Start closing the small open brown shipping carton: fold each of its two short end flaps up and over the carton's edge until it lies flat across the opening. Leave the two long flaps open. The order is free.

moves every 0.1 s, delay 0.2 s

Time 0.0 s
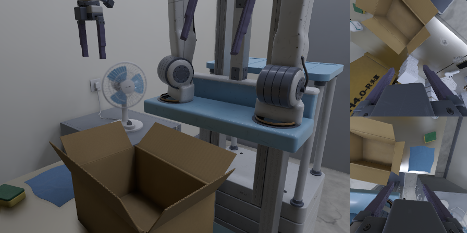C519 R436521467500600500423500564080e504454494 L513505372473592471596528498080e581455444

hold
R499504499499502499500 L501504498502498501500
R497510499497505498490 L503511496504494502490
R494519497496510497500 L505522492508490504500
R492528496494514496487 L507532488510486505481
R490535495493516494500 L509540485513483507500
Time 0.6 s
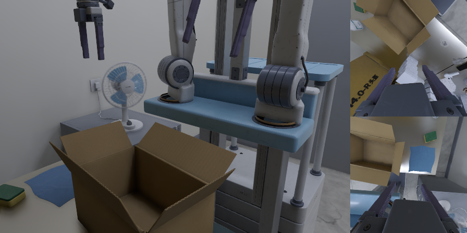C519 R435523466501600498425502566070e503454493 L514507371473592473596529502070e580455443

R489541494492517494484 L510546483514482507484
R488543493491518494500 L511550482514481507500
R488545492491519494483 L510552482514481507484
R488545491491519494500 L510552482514481507500
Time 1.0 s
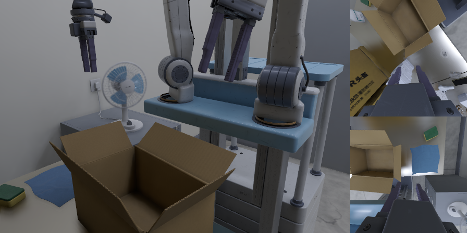C519 R432534465506599490437512577041e498454491 L516519367470594481591534523041e576454441

R489545491492519494487 L508552483514481507486
R490545490492519494500 L507552484515481507500
R491545489492519494495 L506553484514480507495
R491545488492519494500 L505553485514480508500
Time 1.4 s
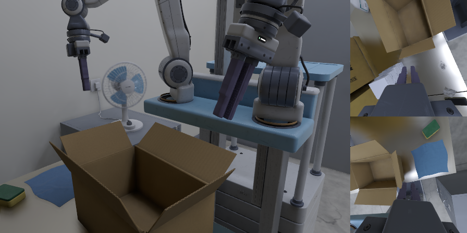C519 R428548462510597479456523587011e488454489 L519536361466594489582535546010e571454433

R492545487492518494495 L504554486514480507495
R493545486491518494500 L501554487514481507500
R495545485491518494500 L499555488515481507500
R497545485491519494500 L496555491514481507500
